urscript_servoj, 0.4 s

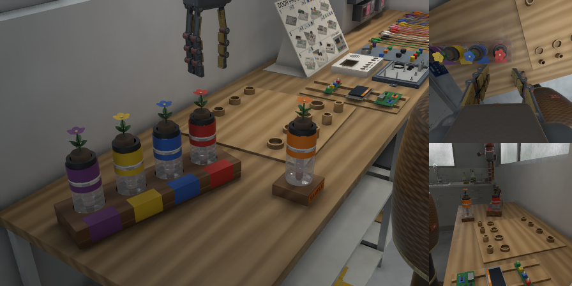R joints -39 14 23 89 0 53 37, 486 375 299, 0 1 -100, 3 -100 -1, 58. Torso joints 295. Base. Camera -303 927 614, 72 -51 -47, -59 -81 -3
servoj([-0.6864, 0.2504, 0.4099, 1.5522, 0.0055, 0.9179, 0.6527])
rq_move(143)
set_torso([0.295])
set_base([0.000, 0.000, 0.0000])

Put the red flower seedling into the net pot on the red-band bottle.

servoj([-0.7567, 0.1335, 0.4354, 1.6720, 0.0070, 0.8931, 0.7214])
rq_move(62)
